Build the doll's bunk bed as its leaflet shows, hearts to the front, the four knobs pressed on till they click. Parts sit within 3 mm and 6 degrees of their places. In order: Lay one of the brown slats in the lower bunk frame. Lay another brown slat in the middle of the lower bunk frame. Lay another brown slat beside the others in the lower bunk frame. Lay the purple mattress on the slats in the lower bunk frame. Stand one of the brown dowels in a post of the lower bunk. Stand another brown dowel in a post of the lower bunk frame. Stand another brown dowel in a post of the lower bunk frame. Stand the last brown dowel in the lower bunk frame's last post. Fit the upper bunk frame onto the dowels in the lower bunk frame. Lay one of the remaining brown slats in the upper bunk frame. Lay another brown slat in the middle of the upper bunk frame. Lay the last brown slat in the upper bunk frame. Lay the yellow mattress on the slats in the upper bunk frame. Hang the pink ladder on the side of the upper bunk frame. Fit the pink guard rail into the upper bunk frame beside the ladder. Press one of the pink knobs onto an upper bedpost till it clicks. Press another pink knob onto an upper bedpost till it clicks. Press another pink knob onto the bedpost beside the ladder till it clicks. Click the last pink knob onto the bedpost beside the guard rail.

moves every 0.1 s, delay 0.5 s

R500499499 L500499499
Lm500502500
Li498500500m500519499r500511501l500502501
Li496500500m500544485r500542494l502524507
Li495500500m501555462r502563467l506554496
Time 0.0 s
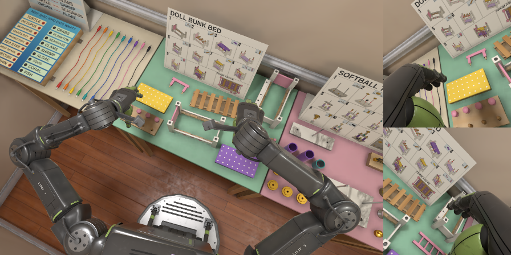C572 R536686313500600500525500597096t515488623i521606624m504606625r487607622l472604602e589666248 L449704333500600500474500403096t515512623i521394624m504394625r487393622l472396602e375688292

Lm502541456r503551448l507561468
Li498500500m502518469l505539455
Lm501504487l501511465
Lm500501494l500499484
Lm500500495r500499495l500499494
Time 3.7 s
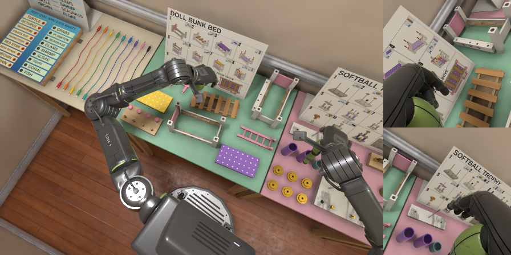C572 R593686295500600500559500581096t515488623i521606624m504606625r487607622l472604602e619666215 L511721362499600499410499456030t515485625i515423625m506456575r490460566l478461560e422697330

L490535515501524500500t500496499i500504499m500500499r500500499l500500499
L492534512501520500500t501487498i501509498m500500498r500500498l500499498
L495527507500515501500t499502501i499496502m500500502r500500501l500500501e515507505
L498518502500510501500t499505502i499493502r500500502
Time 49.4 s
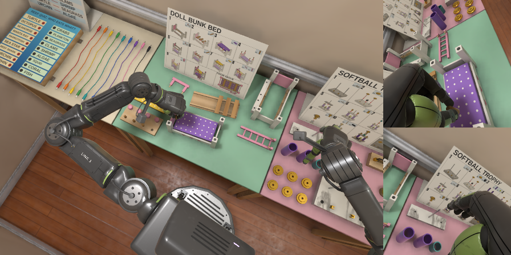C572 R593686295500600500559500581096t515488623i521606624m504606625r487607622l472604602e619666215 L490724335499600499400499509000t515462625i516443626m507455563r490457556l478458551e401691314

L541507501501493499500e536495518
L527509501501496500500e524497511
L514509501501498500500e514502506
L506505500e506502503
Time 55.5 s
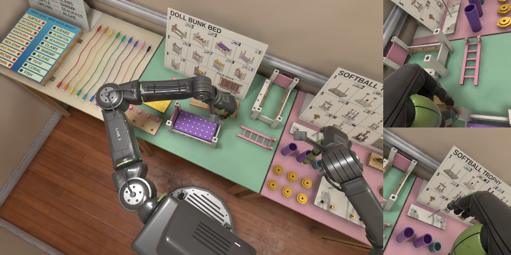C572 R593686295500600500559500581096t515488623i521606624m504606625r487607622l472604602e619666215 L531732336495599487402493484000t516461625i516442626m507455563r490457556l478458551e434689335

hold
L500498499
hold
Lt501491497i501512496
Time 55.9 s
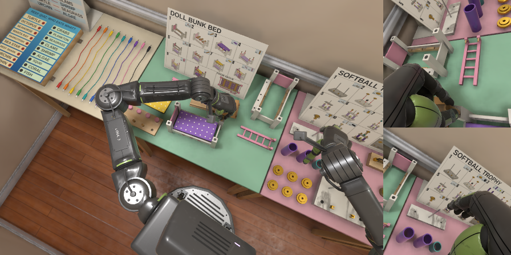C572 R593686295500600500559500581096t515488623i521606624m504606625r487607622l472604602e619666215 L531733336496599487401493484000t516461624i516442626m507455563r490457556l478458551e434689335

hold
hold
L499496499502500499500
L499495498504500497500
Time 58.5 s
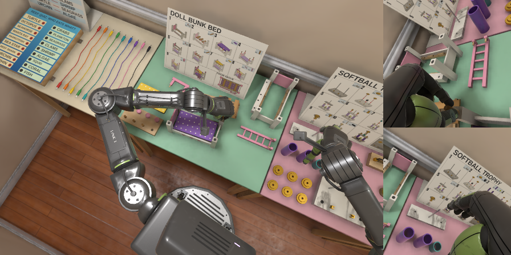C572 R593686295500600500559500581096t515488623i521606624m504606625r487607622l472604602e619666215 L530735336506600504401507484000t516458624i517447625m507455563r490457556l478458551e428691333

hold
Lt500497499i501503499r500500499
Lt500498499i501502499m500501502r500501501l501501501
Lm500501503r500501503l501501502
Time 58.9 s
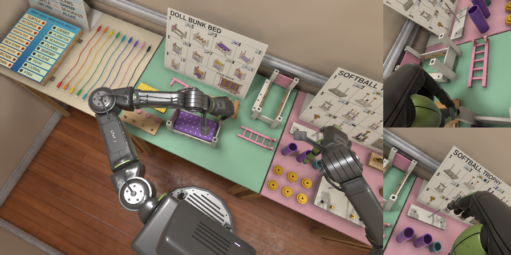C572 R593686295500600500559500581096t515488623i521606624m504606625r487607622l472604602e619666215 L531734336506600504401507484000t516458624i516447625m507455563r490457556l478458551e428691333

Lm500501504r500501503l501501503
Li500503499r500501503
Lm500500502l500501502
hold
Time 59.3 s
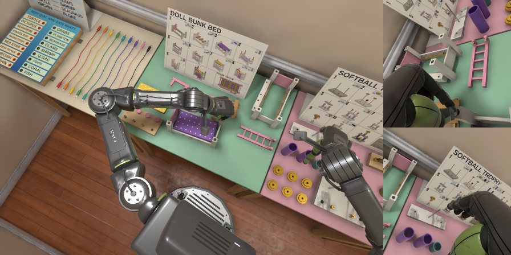C572 R593686295500600500559500581096t515488623i521606624m504606625r487607622l472604602e619666215 L531734336506600504401507484000t516458624i517447625m507455563r490457556l478458551e428691333

hold
hold
L498491499t499499500i500502500m500500501r500500501
L495482499500500501500t499505500i499496500m499500502r500500502l500500502
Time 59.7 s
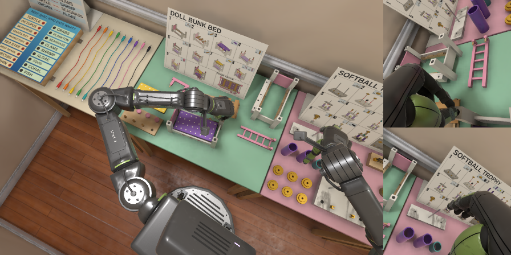C572 R593686295500600500559500581096t515488623i521606624m504606625r487607622l472604602e619666215 L531734336506600504401507484000t516458624i517446625m507456567r490458560l479459554e428691333

L487476499t499512500i499490500m499499504l501501504
L478474500t500513500i499489500m500500502r500500502
L467479501m500500502r500500502
L458486501499501501500m500500502r500500502l500500502
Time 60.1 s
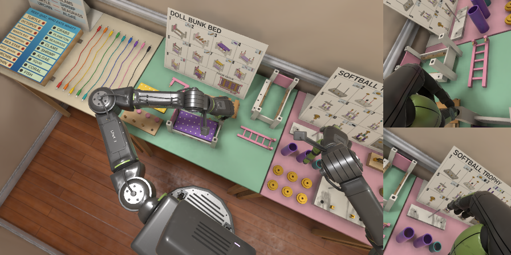C572 R593686295500600500559500581096t515488623i521606624m504606625r487607622l472604602e619666215 L530733336506600504401507484000t516458624i516446625m507456568r490459560l478460555e428690332

L452493501499502501500r500500502l500500501
L449498501m500500502
L449501502499501502500m500501501r500501501
L450504502m500501501r500501501
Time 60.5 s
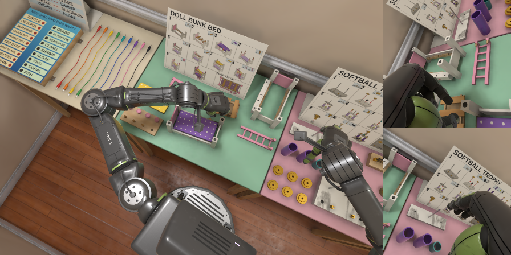C572 R594686295500600500559500581096t515488623i521606624m504606625r487607622l472604602e619666215 L521723336505600505401506484010t515471624i515436625m506455571r490459563l479461558e420688328

L450507502499501502500m500501501
L450508501499502501500
L450508501499502501500e477507463
Re500502501 L451510501499501502500e481508465
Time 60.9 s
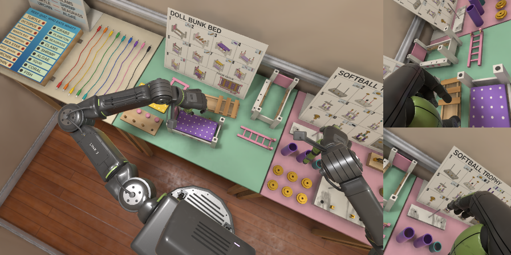C572 R593686295500600500559500581096t515488623i521606624m504606625r487607622l472604602e619666215 L499722337504600504401505486012t515472624i515434625m506456573r490459565l479461559e402691315

L452512502499501502500e485507467
L453515502
L455520502499501501500
L458524501499501502500
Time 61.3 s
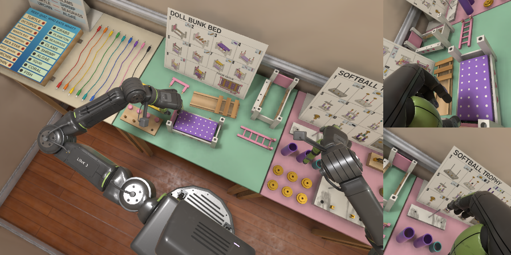C572 R593686295500600500559500581096t515488623i521606624m504606625r487607622l472604602e619666215 L476726339503600502401503488012t515472624i515435625m506457574r490460566l479461559e389693298

L466528501
L475531501500501501500
L485527500e499503494
L494519500e500504498
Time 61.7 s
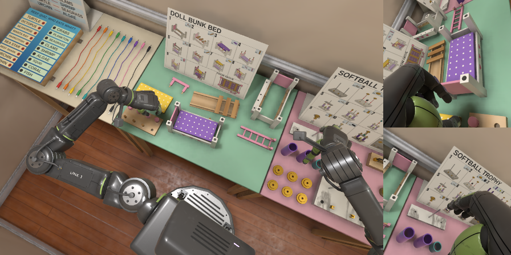C572 R593686295500600500559500581096t515488623i521606624m504606625r487607622l472604602e619666215 L455733340502600501401502489012t515472624i515435625m506457574r490460566l479461559e383695283

L499509500500500501500
hold
hold
hold
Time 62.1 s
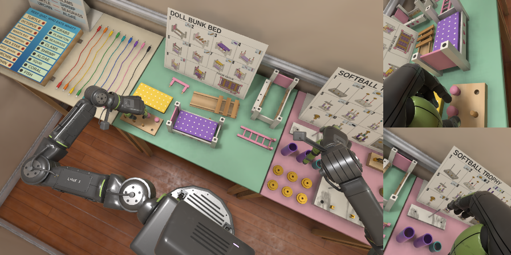C572 R593686295500600500559500581096t515488623i521606624m504606625r487607622l472604602e619666215 L443746341500600500400501490012t515472624i515435625m506457574r490460566l479461559e382696277

hold
hold
hold
hold
L501499500
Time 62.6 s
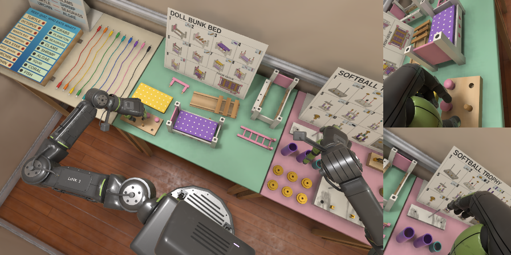C572 R593686295500600500559500581096t515488623i521606624m504606625r487607622l472604602e619666215 L443748341500600500400500491012t515472624i515435625m506457574r490460566l479461559e382696277

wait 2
L501499499
L502502498
L503507496
L503514494
L504519493
L504519494
L502515496
L501510498
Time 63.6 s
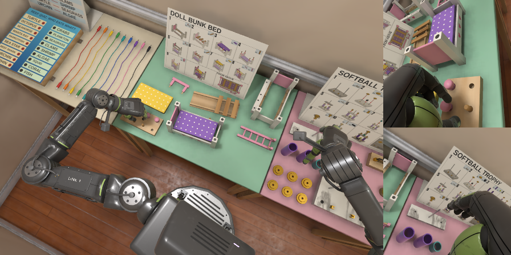C572 R593686295500600500559500581096t515488623i521606624m504606625r487607622l472604602e619666215 L443749341500600500400500490012t515472624i515435625m506457574r490460566l479461559e382696277

hold
hold
Lt500496500i500505500
hold
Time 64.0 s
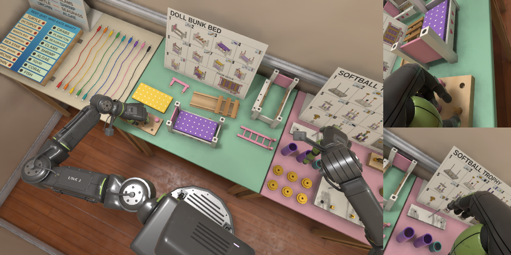C572 R593686295500600500559500581096t515488623i521606624m504606625r487607622l472604602e619666215 L445757338500600500400500491012t515472624i515435625m506457574r490460566l479461559e382696277

Li500505500
Lt500497500i501505500
Li501505500
Lt500497500i501505500
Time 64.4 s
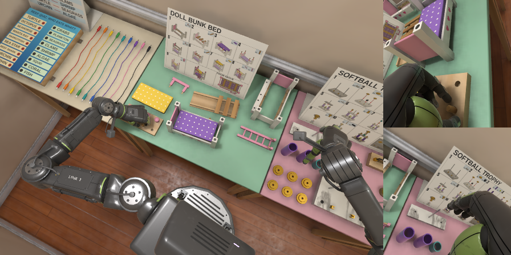C572 R593686295500600500559500581096t515488623i521606624m504606625r487607622l472604602e619666215 L445759338500600500400500490012t515472624i515435625m506457574r490460566l479461559e382696277

Lt499497500i500505500
Lt500497500i500502500
Lt500499500i500504499
Lt501494498i502508497m500500497r500500498l500499498
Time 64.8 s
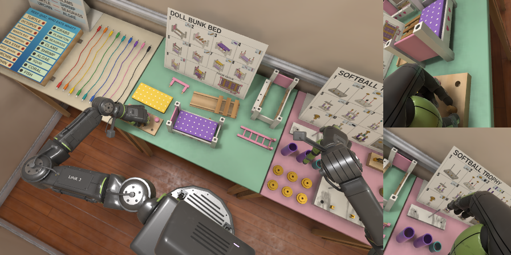C572 R593686295500600500559500581096t515488623i521606624m504606625r487607622l472604602e619666215 L445759338500600500400500490004t516468624i516441626m506457574r490460566l479461559e382696277

Lr500500497l501500497
Lt501491498i502509497m500500497l501500497
Li501509497m500500497r500500497l501500498
Lm500500497r500500497l500500498
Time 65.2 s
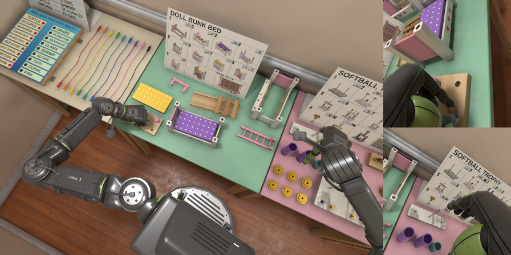C572 R593686295500600500559500581096t515488623i521606624m504606625r487607622l472604602e619666215 L445759338500600500400500490001t515466624i516444626m506457574r490460566l479461559e382696277

Lm500500497l500500498
L501498499m500500497r500500497l500500498
L501491500i501510497m500500497l500499498
L501481500t501492497m500500497r500499497l500499498
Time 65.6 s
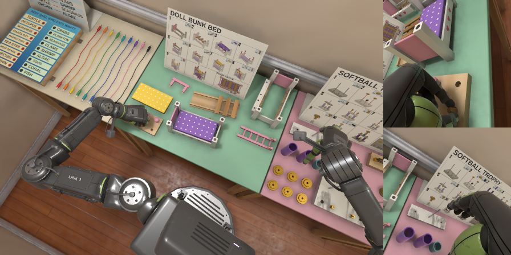C572 R593686295500600500559500581096t515488623i521606624m504606625r487607622l472604602e619666215 L445759338500600500400500490000t515465624i517445626m506457571r490460563l479461557e382696277

L505469501
L510460503500499500500m500499498l500499498e501502504
L520458507m500499498r499499499
L529461512499498500500
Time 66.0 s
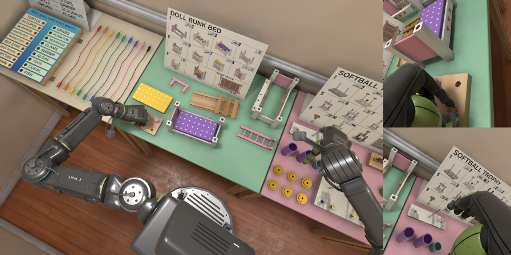C572 R593686295500600500559500581096t515488623i521606624m504606625r487607622l472604602e619666215 L445759338500600500400500490000t515465624i517445626m506456567r491460560l479461554e382696277

L538469515499498500500
L544476518500498500500r500499499l500499500
L547482519500498500500
L546486519500498500500
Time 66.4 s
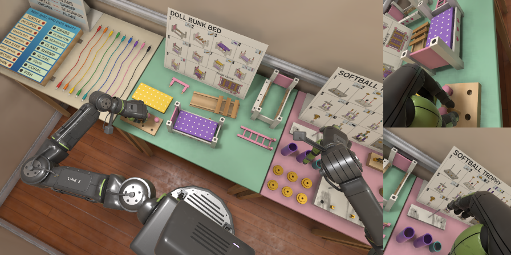C572 R593686295500600500559500581096t515488623i521606624m504606625r487607622l472604602e619666215 L448745339500600501401500489000t515465624i516446626m506456564r491459557l479459552e382696279

L542491516501498500500
L535495513
L524500509
L513503504
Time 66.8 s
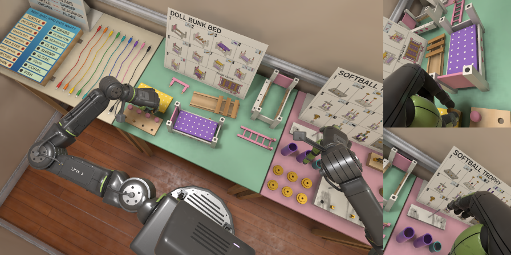C572 R593686295500600500559500581096t515488623i521606624m504606625r487607622l472604602e619666215 L465732346500600500401500487000t515465624i516446626m506455563r490458556l478458551e389693297

L505503501
hold
L500499498
hold
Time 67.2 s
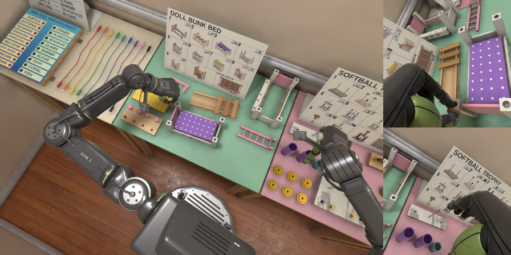C572 R593686296500600500559500581096t515488623i521606624m504606625r487607622l472604602e619666215 L482729353499600500401499485000t515465624i516446626m506455563r490458556l478458551e398691310

hold
L502500499501499499500
L503502499
L502503499
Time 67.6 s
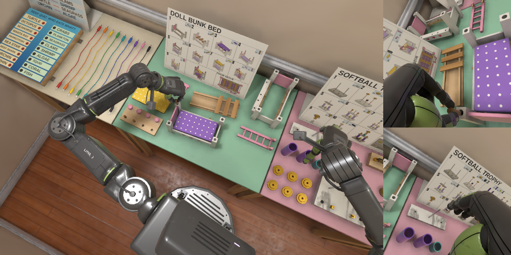C572 R593686296500600500559500581096t515488623i521606624m504606625r487607622l472604602e619666215 L484731354500600500401500485000t515465624i516446626m506455563r490458556l478458551e399691311

L501504498
L501504498
L500504499
L500504499
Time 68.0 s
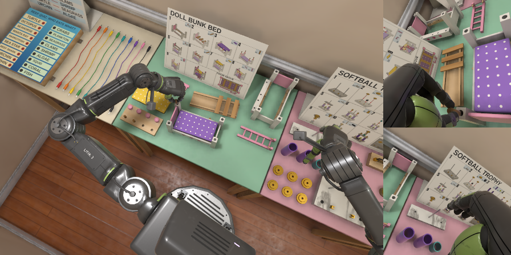C572 R593686296500600500559500581096t515488623i521606624m504606625r487607622l472604602e619666215 L485731354501600501401501484000t515465624i516446626m506455563r490458556l478458551e399691311

L500504499
L501504498
L501503498
hold
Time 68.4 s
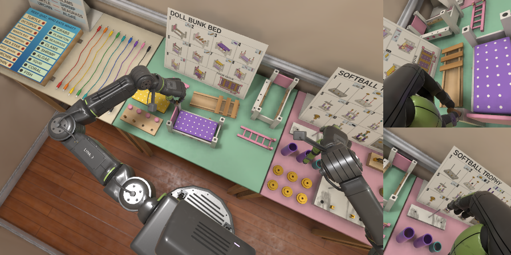C572 R593686296500600500559500581096t515488623i521606624m504606625r487607622l472604602e619666215 L485733354501600501401501484000t515465624i516446626m506455563r490458556l478458551e399691311

L500499499
L500499499
hold
hold
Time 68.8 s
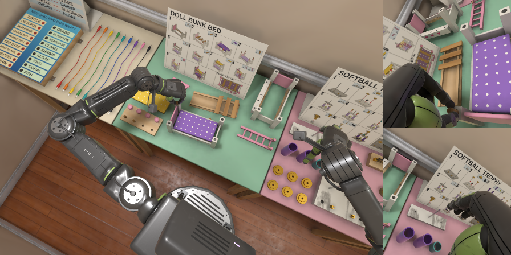C572 R593686296500600500559500581096t515488623i521606624m504606625r487607622l472604602e619666215 L485736354501600501401501484000t515465624i516446626m506455563r490458556l478458551e399692311

hold
L500498498
hold
hold
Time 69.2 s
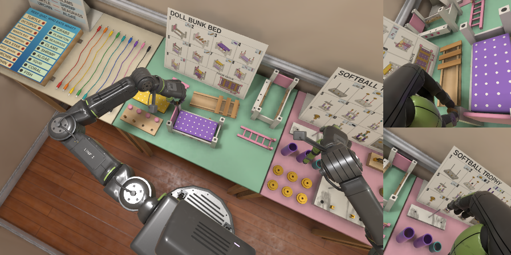C572 R593686296500600500559500581096t515488623i521606624m504606625r487607622l472604602e619666215 L485736354501600501401501484000t515465624i516446626m506455563r490458556l478458551e398692311

Lt501493498i501507497
Lt500497499i500503499
Lt500501500i500499500
Lt500503500i500497500
Lt500505500i499495500
